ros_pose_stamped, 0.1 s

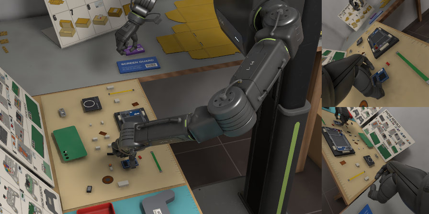R 389 -268 128, 0 0 -100, 93 36 0, 7, tips 15 25 91, 15 54 91, 6 36 62, -8 34 55, -18 33 50. L 503 161 18, 0 2 -100, -7 100 2, 22, tips 14 -16 91, 13 -64 91, 5 -37 62, -8 -34 55, -18 -33 50. Base. Camera 749 1248 1084, -24 -75 -61, -95 31 0
right_pose: {position: {x: 0.3892, y: -0.2680, z: 0.1278}, orientation: {x: -0.564, y: -0.826, z: -0.001, w: 0.002}}
right_gripper: {position: 0.0073}
right_thumb: {thumb_x: 0.0148, thumb_y: 0.0252, thumb_z: 0.0907}
right_index: {index_x: 0.0149, index_y: 0.0538, index_z: 0.0915}
right_middle: {middle_x: 0.0057, middle_y: 0.0364, middle_z: 0.0621}
right_ring: {ring_x: -0.0082, ring_y: 0.0335, ring_z: 0.0555}
right_little: {little_x: -0.0182, little_y: 0.0326, little_z: 0.0497}
left_pose: {position: {x: 0.5027, y: 0.1605, z: 0.0180}, orientation: {x: -0.034, y: 0.999, z: 0.008, w: 0.002}}
left_gripper: {position: 0.0220}
left_thumb: {thumb_x: 0.0135, thumb_y: -0.0156, thumb_z: 0.0907}
left_index: {index_x: 0.0134, index_y: -0.0637, index_z: 0.0912}
left_middle: {middle_x: 0.0054, middle_y: -0.0368, middle_z: 0.0622}
left_ring: {ring_x: -0.0081, ring_y: -0.0339, ring_z: 0.0554}
left_little: {little_x: -0.0183, little_y: -0.0328, little_z: 0.0504}
base: {forward: 0.0000, left: 0.0000, turn_left: 0.000}

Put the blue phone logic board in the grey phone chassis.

right_pose: {position: {x: 0.3891, y: -0.2679, z: 0.1279}, orientation: {x: -0.564, y: -0.826, z: -0.001, w: 0.002}}
right_middle: {middle_x: 0.0057, middle_y: 0.0364, middle_z: 0.0622}
right_ring: {ring_x: -0.0082, ring_y: 0.0334, ring_z: 0.0555}
right_little: {little_x: -0.0179, little_y: 0.0324, little_z: 0.0490}
left_pose: {position: {x: 0.5007, y: 0.1603, z: 0.0063}, orientation: {x: -0.034, y: 0.999, z: 0.012, w: 0.002}}
left_gripper: {position: 0.0221}
left_thumb: {thumb_x: 0.0135, thumb_y: -0.0154, thumb_z: 0.0907}
left_index: {index_x: 0.0132, index_y: -0.0637, index_z: 0.0911}
left_middle: {middle_x: 0.0054, middle_y: -0.0368, middle_z: 0.0623}
left_ring: {ring_x: -0.0082, ring_y: -0.0339, ring_z: 0.0555}
left_little: {little_x: -0.0182, little_y: -0.0328, little_z: 0.0504}
base: {forward: 0.0000, left: 0.0001, turn_left: 0.000}
